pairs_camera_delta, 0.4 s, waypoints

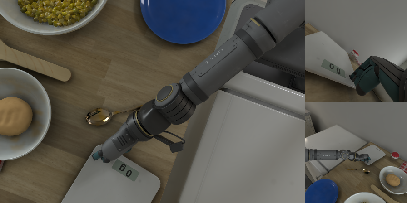R -105 121 799, -40 33 86, -75 42 -51, 0, tips 18 37 67, 15 41 105, 5 37 62. Camera 832, -1 -8 -100

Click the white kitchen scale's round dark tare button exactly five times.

position x=-1 y=-1 z=-14 rotation rx=+0.3 ry=+0.3 rz=+0.1 thumb thumb_x=+1 thumb_y=+0 thumb_z=+0 index index_x=-1 index_y=+0 index_z=+0 middle middle_x=+0 middle_y=+0 middle_z=+0
